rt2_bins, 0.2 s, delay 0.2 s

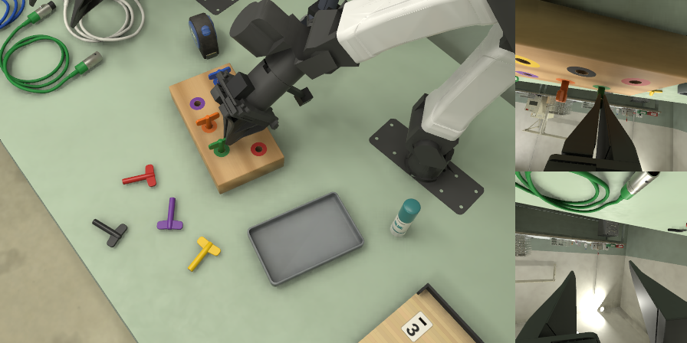R 354 -308 124, 89 25 -38, -37 89 -27, 75. L 284 62 58, 74 -23 -63, 30 95 1, 3. Camera 542 422 795, -30 -35 -89, -73 69 -2

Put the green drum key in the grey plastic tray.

0 128 128 128 128 128 128 0 128 134 142 141 126 119 255
